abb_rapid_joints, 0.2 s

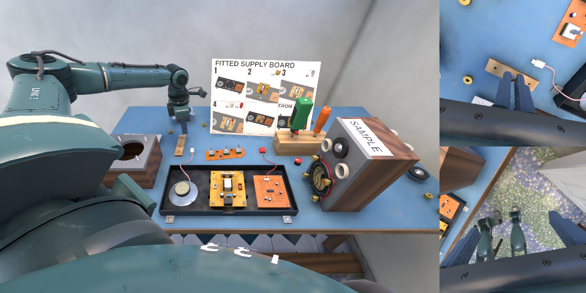R joints 117 45 -96 105 -68 97 -119, 420 -181 308, 0 0 -100, 0 -100 0, 110. L joints 92 77 -108 86 91 -75 -27, 425 505 78, -1 0 -100, -58 -81 0, 8. Torso joints 393. Base. Head 40 45. Camera 92 52 524, 55 45 -70, 64 -77 0
T_ROB_R: MoveAbsJ [116.5,44.6,-96.2,105.4,-68.4,97.1,-118.8], vmax, fine, tool0;
T_ROB_R: g_MoveTo 110.0;
T_ROB_L: MoveAbsJ [92.4,77.1,-108.1,85.9,91.5,-74.8,-27.1], vmax, fine, tool0;
T_ROB_L: g_MoveTo 7.9;
Set_torso [393.5];
Set_base [0.0,0.0,0.0];
Set_head [39.7,44.6];

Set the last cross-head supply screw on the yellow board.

T_ROB_L: MoveAbsJ [94.2,78.9,-105.9,97.6,89.3,-78.6,-16.8], vmax, fine, tool0;
T_ROB_L: g_MoveTo 0.0;
Set_base [0.0,-0.2,0.0];
